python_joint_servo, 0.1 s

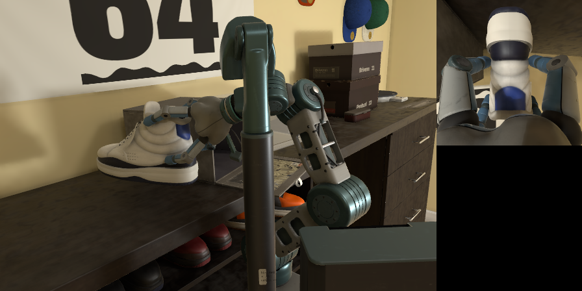R joints -48 6 -53 89 -62 67 6, 180 343 1272, 40 83 -40, -51 56 65, 116, tips 0 -60 157, 62 0 158, 0 75 160, -67 0 158. Torso joints 457. Camera -573 203 1456, 96 5 -27, 3 -100 -6
arm.servo_j([-0.838, 0.101, -0.919, 1.556, -1.076, 1.167, 0.099])
arm.gripper.move(0.116)
arm.move_thumb(0.000, -0.060, 0.157)
arm.move_index(0.062, 0.000, 0.158)
arm.move_middle(0.000, 0.075, 0.160)
arm.move_ring(-0.067, 0.000, 0.158)
torso.move(0.457)

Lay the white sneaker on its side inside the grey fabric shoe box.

arm.servo_j([-0.687, -0.077, -0.950, 1.525, -1.023, 1.117, 0.069])
arm.gripper.move(0.101)
arm.move_thumb(0.000, -0.034, 0.153)
arm.move_index(0.020, -0.003, 0.149)
arm.move_middle(0.005, 0.041, 0.160)
arm.move_ring(-0.030, -0.003, 0.153)
